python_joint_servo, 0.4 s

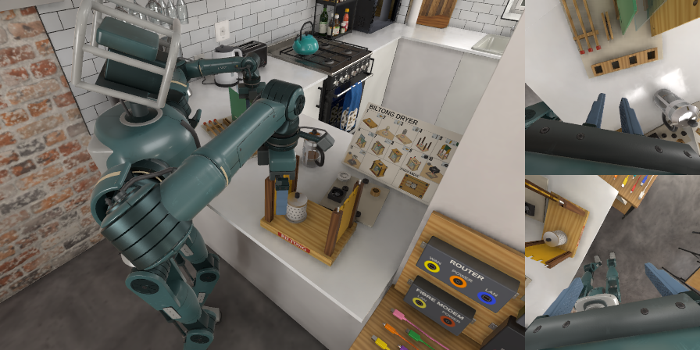R joints 150 46 -118 109 -48 96 -125, 357 -207 439, 0 0 -100, 0 -100 0, 110. L joints 106 101 -96 115 -89 99 -73, 308 482 244, 2 0 -100, 100 5 2, 26. Torso joints 486. Base. Camera 305 -701 899, 3 76 -65, 100 -4 0
right.servo_j([2.611, 0.808, -2.058, 1.898, -0.837, 1.675, -2.189])
right.gripper.move(0.110)
left.servo_j([1.850, 1.758, -1.674, 2.007, -1.548, 1.730, -1.266])
left.gripper.move(0.026)
torso.move(0.486)
base.move(0.000, 0.000, 0.000)

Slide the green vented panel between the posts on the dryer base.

right.servo_j([2.609, 0.809, -2.060, 1.903, -0.840, 1.670, -2.187])
left.servo_j([1.833, 1.853, -1.650, 1.749, -1.625, 1.731, -1.413])
torso.move(0.488)
